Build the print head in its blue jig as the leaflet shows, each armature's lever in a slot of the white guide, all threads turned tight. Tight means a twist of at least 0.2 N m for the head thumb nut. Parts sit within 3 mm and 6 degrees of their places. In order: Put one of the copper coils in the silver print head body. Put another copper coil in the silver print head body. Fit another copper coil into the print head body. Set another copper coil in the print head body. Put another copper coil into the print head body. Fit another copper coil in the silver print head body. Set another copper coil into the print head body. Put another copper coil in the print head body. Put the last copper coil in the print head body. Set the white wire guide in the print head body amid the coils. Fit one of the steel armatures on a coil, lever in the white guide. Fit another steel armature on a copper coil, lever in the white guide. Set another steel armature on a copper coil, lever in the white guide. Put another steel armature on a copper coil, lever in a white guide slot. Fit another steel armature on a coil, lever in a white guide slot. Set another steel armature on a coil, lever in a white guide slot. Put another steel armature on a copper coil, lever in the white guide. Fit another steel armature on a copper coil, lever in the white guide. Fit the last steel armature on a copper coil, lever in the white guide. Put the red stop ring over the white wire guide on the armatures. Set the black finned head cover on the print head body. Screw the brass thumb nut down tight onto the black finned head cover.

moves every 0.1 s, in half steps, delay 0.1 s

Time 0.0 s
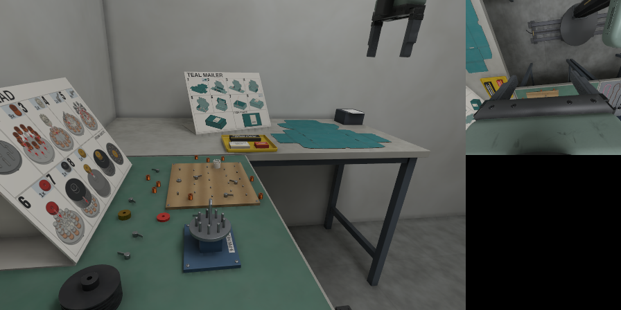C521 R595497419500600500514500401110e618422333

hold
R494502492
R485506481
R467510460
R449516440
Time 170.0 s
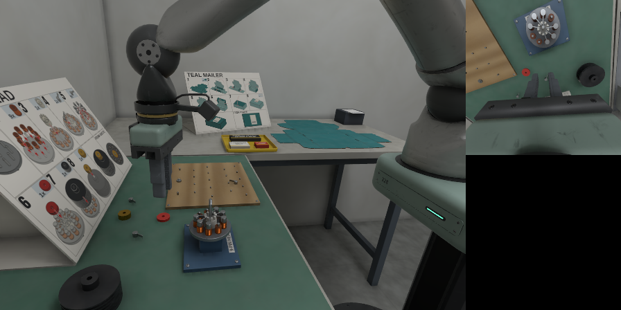C521 R470561353501600500486500401020e549456362

R444544501501534502500
R452550501500528500500
R464552503498522501500
R478540501499512503500
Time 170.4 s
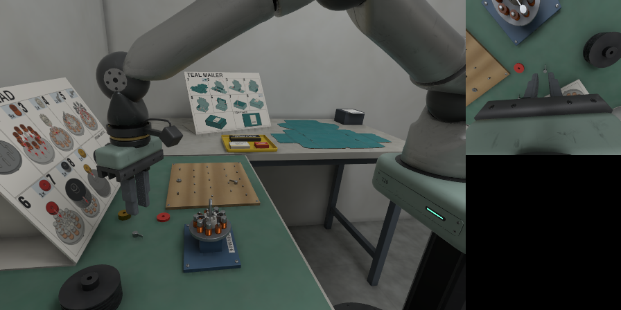C521 R459571353501600500462500407020e540471360

R491524500501504502500
R497510499500502500500
R500504500
R500502500
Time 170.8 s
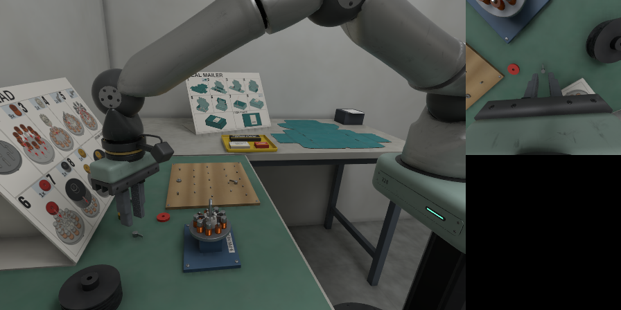C521 R457576353500600500458500409020e537476360

hold
hold
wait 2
R500510500e500506491
R500520500500502500500
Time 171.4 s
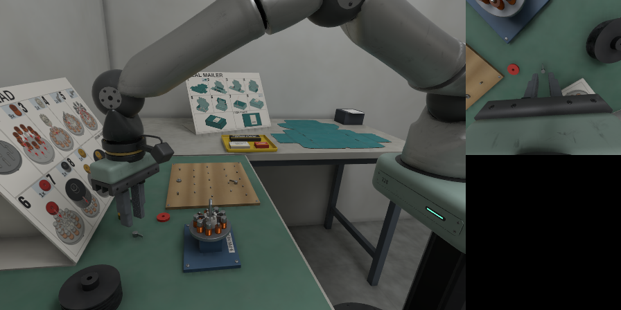C521 R457576353500600499458500409020e537477360

R500528500500504500500
R500530500
R500524500
R500514500
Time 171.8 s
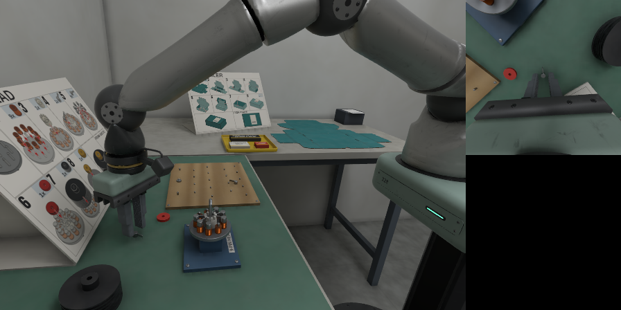C521 R457583353500600499457500410020e536480359

hold
hold
R500500500500502500487
hold
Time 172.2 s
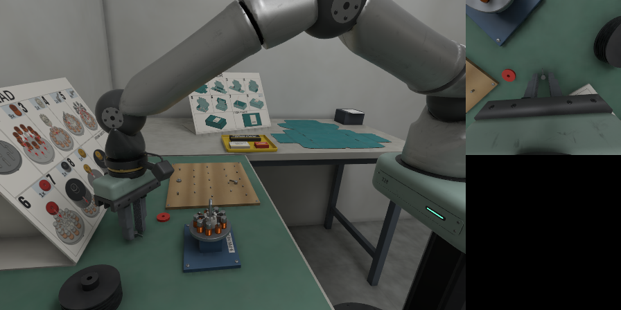C521 R457584353500600499457500410020e536481359

hold
hold
hold
R500500500500498500497
hold
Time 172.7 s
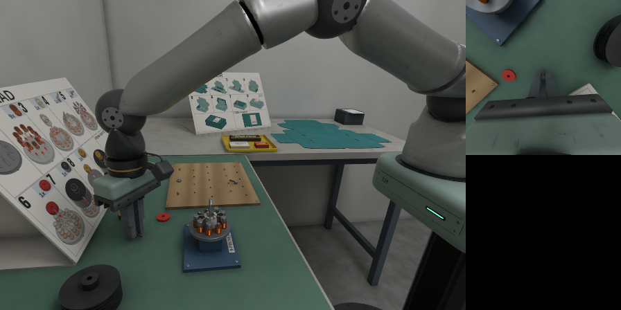C521 R457583353500600499456500410009e536481359

hold
R500488500
R504472500500502500500
R524454500
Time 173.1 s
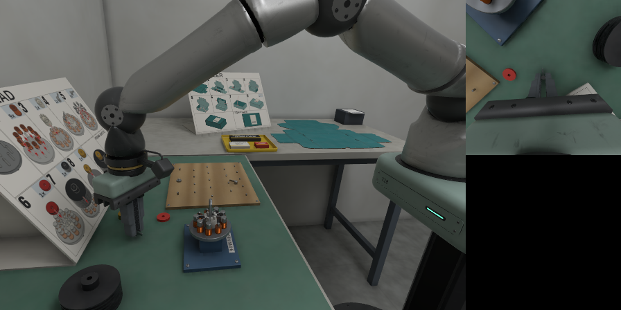C521 R457582353500600499457500410009e536480359

R546444499500504500500
R565442499500504500500
R574450500500504500500
R581458499502506499500
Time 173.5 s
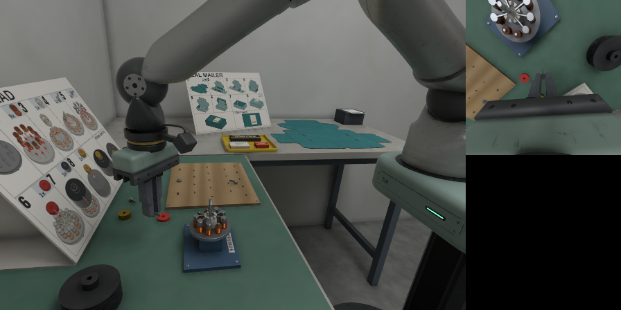C521 R468570353500600499454499411009e544466358

R580468497502506499500
R568484496499504498500
R555498495499504498500
R533506496
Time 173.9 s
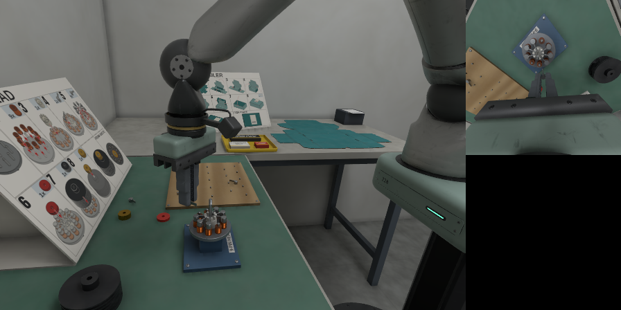C521 R484564353500600499451499413009e555452357

R518508496
R505508498
R502504499
hold
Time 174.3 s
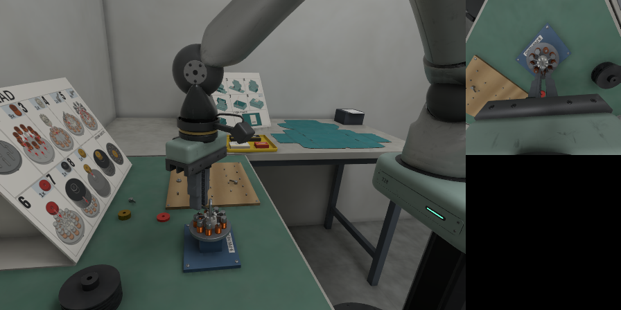C521 R488566352500600500450500413009e558450356

R500500500
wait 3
R500502500500502500500
R500504500
R500506500
R500506500
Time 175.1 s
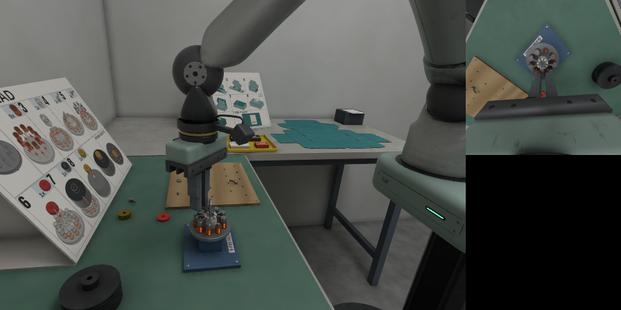C521 R488566352500600500449500414009e557450356

R500506500
R500506500
R500504500
hold
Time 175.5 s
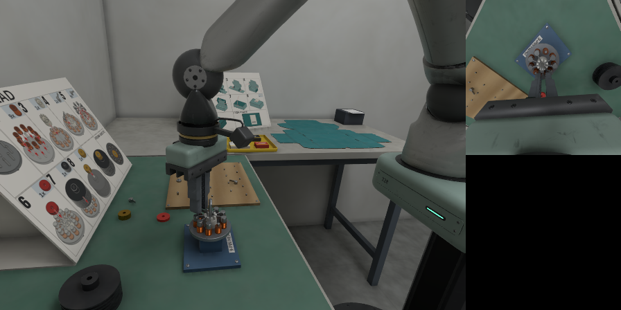C521 R488568352500600499449500414009e557450356

hold
R500500500500500500506
hold
hold
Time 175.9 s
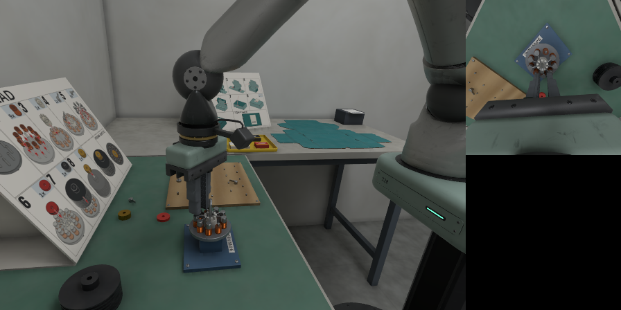C521 R488568352500600499449500414015e557451356

hold
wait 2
R500486500
R503474507500500500505
R513472538
